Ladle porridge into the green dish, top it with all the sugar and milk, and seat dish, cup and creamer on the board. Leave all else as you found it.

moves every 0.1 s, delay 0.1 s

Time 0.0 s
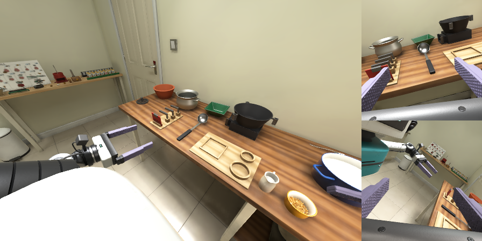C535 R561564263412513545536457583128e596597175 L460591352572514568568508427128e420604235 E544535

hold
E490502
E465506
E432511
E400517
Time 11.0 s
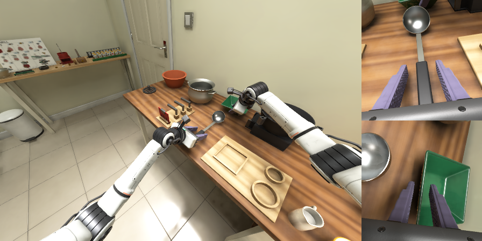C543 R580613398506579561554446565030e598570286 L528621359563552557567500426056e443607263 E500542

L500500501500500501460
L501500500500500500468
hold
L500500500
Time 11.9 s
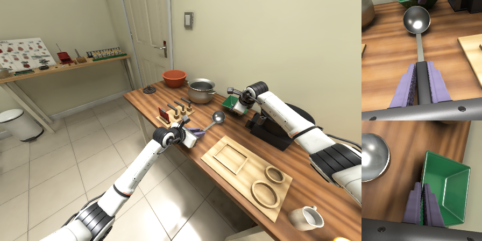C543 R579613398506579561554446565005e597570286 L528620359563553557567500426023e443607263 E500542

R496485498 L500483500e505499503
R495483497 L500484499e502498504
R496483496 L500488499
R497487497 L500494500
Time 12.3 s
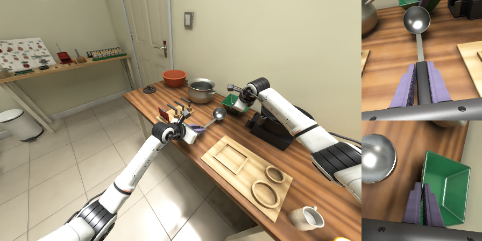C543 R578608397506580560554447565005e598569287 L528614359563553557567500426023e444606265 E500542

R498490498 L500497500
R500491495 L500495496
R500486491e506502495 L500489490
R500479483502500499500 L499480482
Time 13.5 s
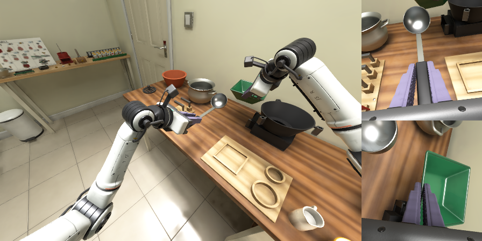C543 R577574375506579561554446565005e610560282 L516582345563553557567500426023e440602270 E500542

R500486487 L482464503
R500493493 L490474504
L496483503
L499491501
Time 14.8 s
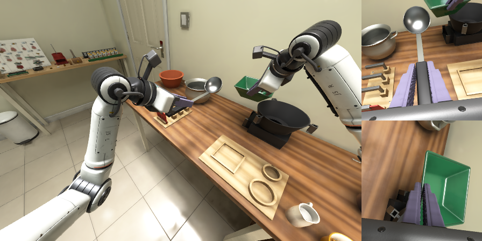C543 R577567369506579561554446565005e611558282 L508565347563553557567500426023e438594279 E500542

R501498499 B500500462
L501499499 B500500455
R501498500 B500500449
B500500443
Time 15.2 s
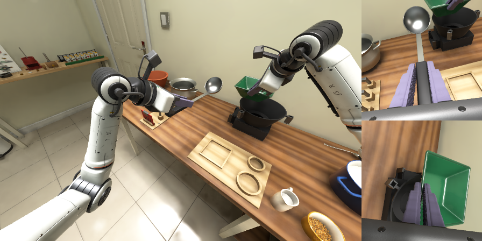C543 R577567369506579561554446565005e611558283 L509565347563553557567500426023e437594278 E500542

R501498499 L500499500 B500500437
B500500432
B500500428
B500500424
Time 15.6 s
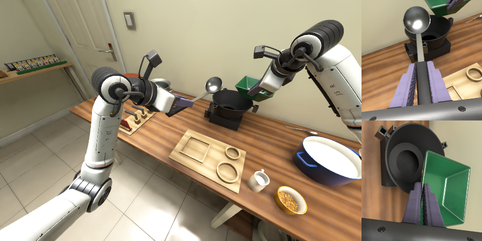C543 R578567368506579561554446565005e610558284 L509565347563553557567500426023e437594278 E500542

L500499499 B500500421
B500500419
B500500418
B500500417
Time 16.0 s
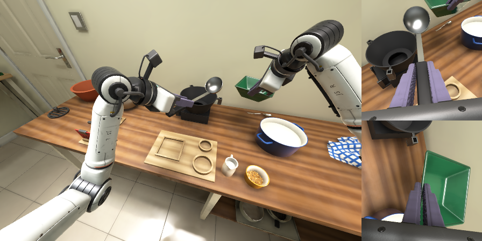C543 R578567368506579561554446565005e610558284 L509565347563553557567500426023e437594278 E500542

B500500417
R501499499 B500500418
B500500419
R500498500 B500500422
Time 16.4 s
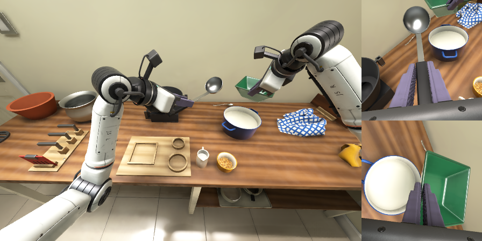C543 R578568368506579561554446565005e610558284 L509565347563553557567500426023e437594278 E500542

B500500425
B500500429
B500500433
B500500438
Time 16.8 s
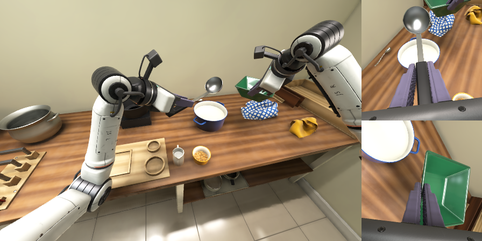C543 R578567369506579561554446565005e611558283 L509565347563553557567500426023e437594278 E500542

R499498500 B500500444
B500500450
B500500457
R499498500 L499500500 B500500464
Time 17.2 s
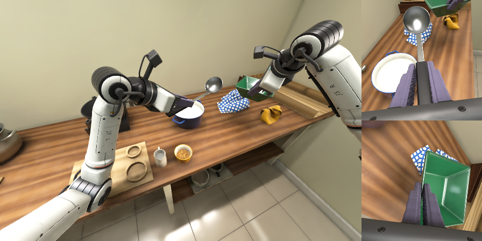C543 R578567369506579561554446565005e611558282 L509565347563553557567500426023e438594279 E500542

B500500471
B500500478
L499499499 B500500486
R498498500 L498499499
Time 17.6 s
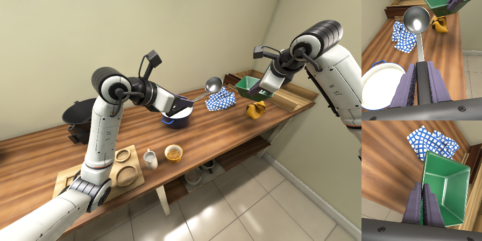C543 R577567369506579561554446565005e612558281 L509565347563553557567500426023e438594279 E500542

hold
hold
hold
hold
R499499495501498499500 L497499500499499501500e496495504
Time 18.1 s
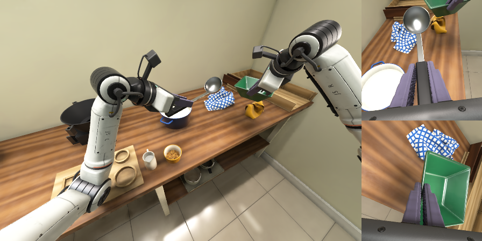C543 R577567369506579561554446565005e612558281 L508565347563553557567500426023e438594280 E500542

R497499490501495499500 L493498502497499502500e491489509
R495500482501491499500 L488496504494498505500e487481516
R492501475501488499500 L484496506492496507500e485472521
R489502468501484500500 L481494508490495509500e484465524
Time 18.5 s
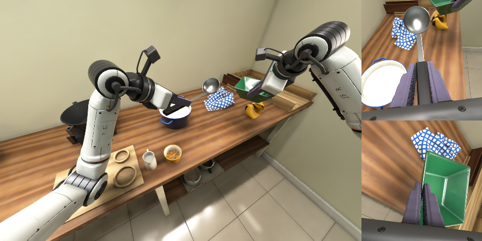C543 R576568365502579561548446569005e615559278 L505565348560558556569499427023e435589284 E500542

R486503464500482500500 L478493510489495509500e486460523
R483504462500482499500 L477493512488494510500e488458521
R478505464501482499500 L477494513488494510500e491458518
R472508470501484499500 L478494514488494510500e494456516
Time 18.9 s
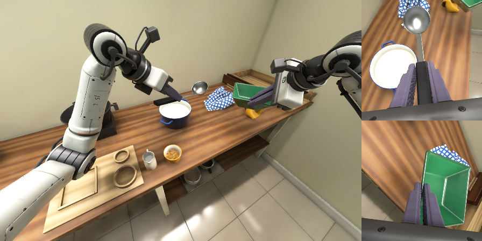C543 R570569350486579560530446579005e623561268 L496562352546575548574497433023e429572293 E500542

R465510478501486500500 L479493515488494510500e497454514
R457512488500487500500 L480494517488494511500e501455511
R450514495500489500500 L481495518489494510500e506456509
R447514498501490500500 L484495516490495509500e508459506
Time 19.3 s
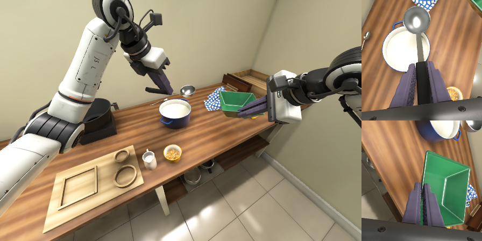C543 R555574340473579555511446583005e622564267 L487560359529589535580498441023e428553300 E500542

R447514499502490500500 L486496514492496507500
R447515499502490501500 L491497510495497505500e508473502
R448515498501491501500 L494498507497498504500e504481500
R452513497501491500500
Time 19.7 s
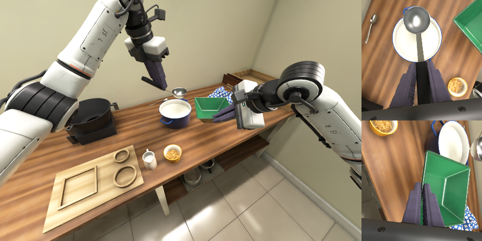C543 R532581339466579551499446584005e611570277 L481558365516596524584499446023e432537301 E500542

R458510498501492500500
R470508499501495501500
R482504499501497501500
R493501499
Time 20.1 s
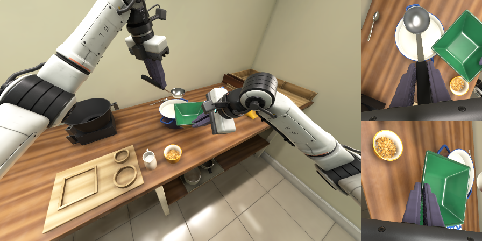C543 R514587338460579546489446584005e600573283 L481558366514596524585500447023e432535301 E500542

hold
R500498500502500501500
hold
hold
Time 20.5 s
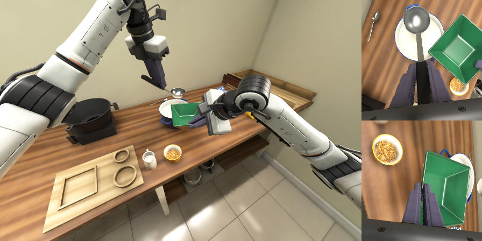C543 R512588338459579546488446583005e599573284 L481558366514596524585500447023e432536301 E500542

hold
hold
L500504500499500500500
L499510500e494502499
L499519501e487504498
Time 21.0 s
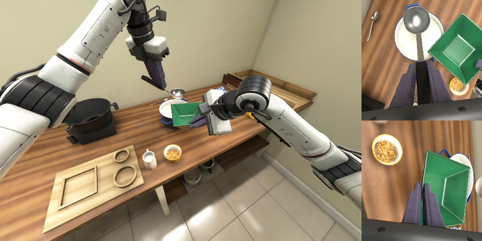C543 R512587338459579546489446583005e599574284 L481559366514596523585500447023e432536301 E500542

L499528501500499500500e485508498
L499537500e486516498
L499542500e489524498
L500543500
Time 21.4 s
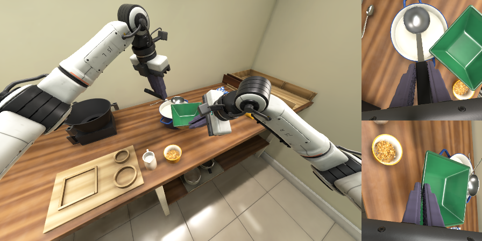C543 R512588338459579546489446583005e599574284 L480573366514596523585500447023e427540300 E500542

L500541500
L500534499
L499526499
L500516499
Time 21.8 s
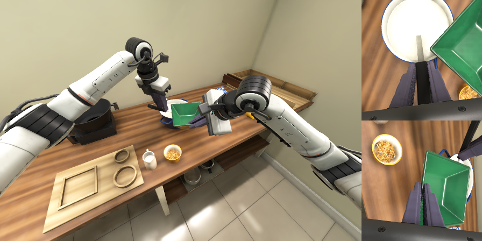C543 R512587338459579546489446583005e599573284 L481589366515596523585500447023e423550299 E500542

L500507499
L500501499
hold
L500495500
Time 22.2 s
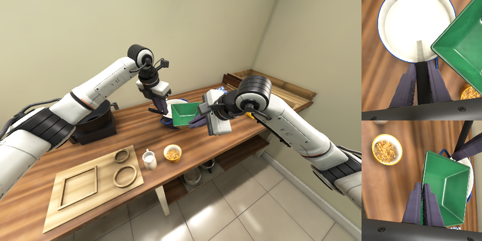C543 R512587338459579546489446583005e599574284 L480593366514596523585500447023e423552298 E500542

L500490500
L501481500
L501472500
L500464500
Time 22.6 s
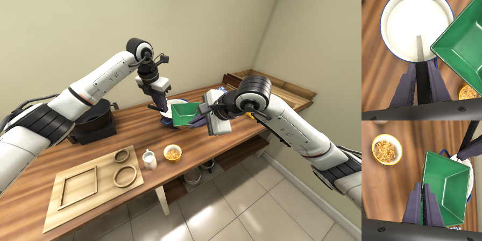C543 R512588338459579546489446583005e599574284 L480587366514597522585500447023e424550299 E500542

L500459500
L500457499
L501458495
L501460491e499471499
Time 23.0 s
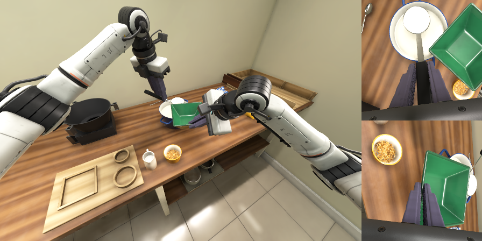C543 R512588338459579546489446583005e599574284 L480570365514597522585500447023e426540300 E500542

L501462487e493467496
L503468480e487471493
L506476474501500499500e487476494
L508485468e484482493
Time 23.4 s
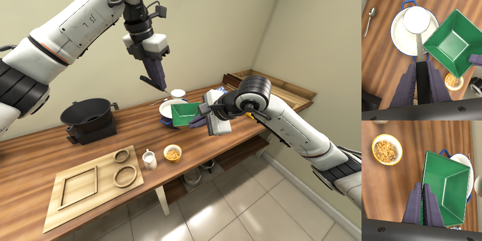C543 R512588338459579546488446583005e599574284 L482555358514596523585500447023e424527299 E500542

L511492463e485484493
L515497461e487484492
L518500461e491485493
L519500462
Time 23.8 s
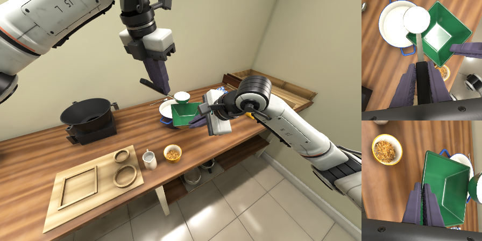C543 R512588338459579546489446583005e599573284 L487552343514596523585500447023e418520296 E500542

L518500465499500498500
L514501475497500495500
L507502484495500491500
R500499500 L498503495493500488500
